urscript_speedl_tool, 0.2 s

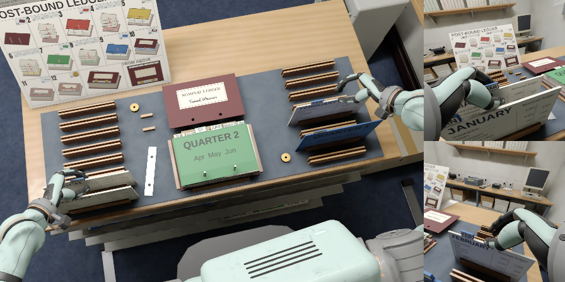R 336 958 459, -62 78 1, -12 -11 99, 14, tips 13 26 105, 18 52 105, 3 52 106. L -304 999 236, 57 78 26, 29 11 -95, 13, tips 13 -26 104, 18 -52 105, 4 -52 105. Base. Camera 1132, 1 95 33, 100 -1 0

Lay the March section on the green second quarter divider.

speedl(in_tool([0.000, 0.000, 0.000, 0.00, 0.00, 0.00]), a=5) # right
rq_move(210) # right
set_thumb([0.000, 0.000, 0.000]) # right
set_index([0.000, 0.000, 0.000]) # right
set_middle([0.000, 0.000, 0.000]) # right
speedl(in_tool([0.000, 0.000, 0.000, 0.00, 0.00, 0.00]), a=5) # left
rq_move(214) # left
set_thumb([0.000, 0.000, 0.000]) # left
set_index([0.000, 0.000, 0.000]) # left
set_middle([0.000, 0.000, 0.000]) # left
set_base([0.000, 0.000, 0.00])
